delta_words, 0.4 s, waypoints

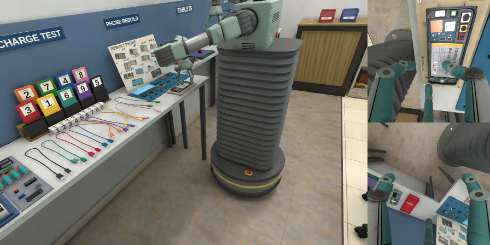R 216 229 1583, 0 100 0, -54 0 -84, 142, tips 0 -82 147, 71 41 147, -71 41 147. L -9 470 1214, 13 99 -1, -99 13 6, 62, tips 0 39 147, 33 -19 146, -34 -20 147. Base. Camera 1310, -4 54 84, 100 8 0

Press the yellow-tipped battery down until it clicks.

R away 1 L right 4 down 17 near 2 tipaway 0 open 1t500500500i500500500m500500500 B500500500
